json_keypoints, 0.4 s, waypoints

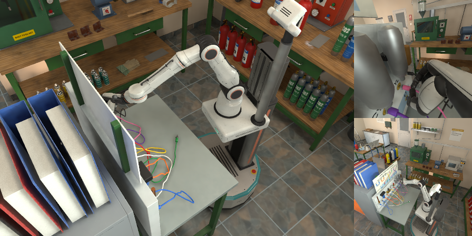R 803 -153 192, 63 14 -76, 23 -97 0, 0, tips 25 56 156, 27 75 157, 9 64 89, -14 61 79, -31 60 72. Base. Camera 831 952 1409, -26 -58 -77, -92 39 1
{"arm": {"points": [727.9, -169.9, 283.4, 801.2, -142.8, 191.7, 805.7, -162.2, 191.8], "thumb": [24.9, 55.9, 155.7], "index": [26.7, 74.8, 156.9], "middle": [9.4, 63.6, 89.1], "ring": [-14.2, 61.2, 79.3], "little": [-31.1, 59.5, 71.9]}, "base": [0.0, 0.0, 0.000]}

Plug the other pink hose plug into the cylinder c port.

{"arm": {"points": [728.5, -167.9, 279.7, 804.4, -140.1, 190.5, 809.0, -159.6, 190.5], "thumb": [28.0, 78.9, 141.7], "index": [30.7, 54.2, 143.9], "middle": [9.4, 63.6, 89.2], "ring": [-14.5, 61.7, 79.0], "little": [-30.4, 59.5, 71.9]}}
